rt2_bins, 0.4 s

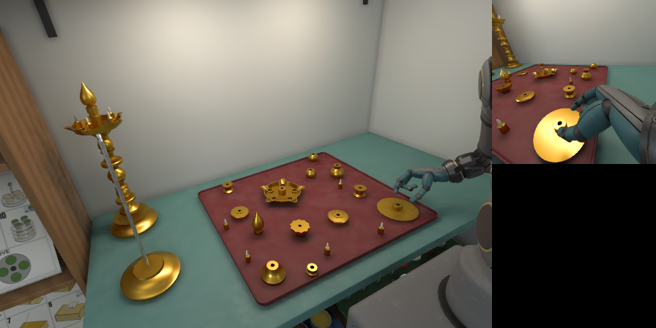R 370 -213 907, -2 77 -64, 100 3 0, 23, tips 13 14 105, 13 64 105, 5 36 63. Base. Camera -24 417 1378, 82 -33 -47, -42 -90 -10

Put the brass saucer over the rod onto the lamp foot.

0 128 141 112 128 128 128 185 128 126 128 128 130 128 128 128 128 128 128 128
